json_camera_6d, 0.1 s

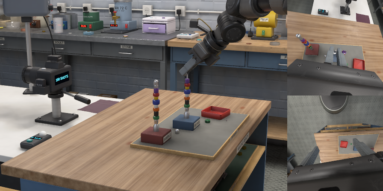R 464 -292 1605, 1 97 26, -25 25 -94, 110. L 130 -78 1493, -58 59 56, 55 -22 80, 12. Camera 517, -1 -97 -25
{"right": {"position": [0.464, -0.292, 1.605], "rotation": [0.968, 0.058, -0.246, -0.252, 0.249, -0.935], "gripper": 0.110}, "left": {"position": [0.130, -0.078, 1.493], "rotation": [-0.594, -0.780, 0.196, 0.553, -0.219, 0.804], "gripper": 0.012}}

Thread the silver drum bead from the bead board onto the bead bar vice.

{"right": {"position": [0.463, -0.291, 1.605], "rotation": [0.968, 0.058, -0.246, -0.253, 0.248, -0.935], "gripper": 0.110}, "left": {"position": [0.139, -0.098, 1.523], "rotation": [-0.595, -0.779, 0.198, 0.553, -0.218, 0.804], "gripper": 0.007}}
